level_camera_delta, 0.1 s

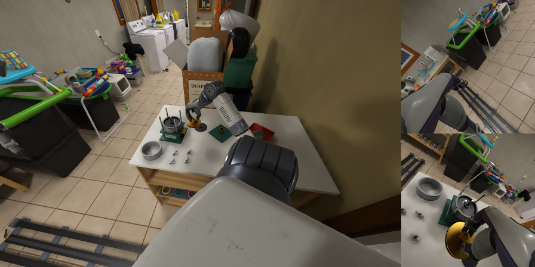R -39 474 570, 0 100 0, -89 0 46, 15, tips 15 29 124, 23 60 125, 6 58 125, -10 43 56, -22 41 51. L -487 256 224, 0 100 0, 85 0 -52, 96, tips 15 12 123, 21 -106 124, 4 -106 125, -13 -107 122, -28 -104 102. Base. Head -58 46. Camera 661, 0 72 70, 100 0 0

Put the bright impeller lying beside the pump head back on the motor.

R461471518500492501485t501522493i498489496m500490495r500500500l500500500 L500500499500500500500 B500500500
